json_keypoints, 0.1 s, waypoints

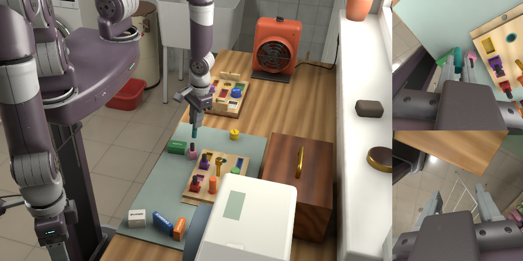R 235 -470 1061, 0 0 -100, 57 -82 0, 60. L 327 153 978, -8 0 -100, 76 -64 -6, 16. Base. Camera 635 -853 1722, -23 77 -60, 95 30 1
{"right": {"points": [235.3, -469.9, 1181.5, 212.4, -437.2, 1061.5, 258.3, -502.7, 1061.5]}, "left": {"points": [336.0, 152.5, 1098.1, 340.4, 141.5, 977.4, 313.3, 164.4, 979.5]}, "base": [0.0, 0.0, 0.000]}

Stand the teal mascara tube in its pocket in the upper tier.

{"right": {"points": [233.5, -469.9, 1181.9, 210.7, -437.1, 1061.9, 256.6, -502.7, 1061.9]}, "left": {"points": [377.9, 134.9, 1103.9, 378.0, 127.7, 983.7, 364.3, 142.4, 984.5]}, "base": [-0.1, 0.0, 0.000]}
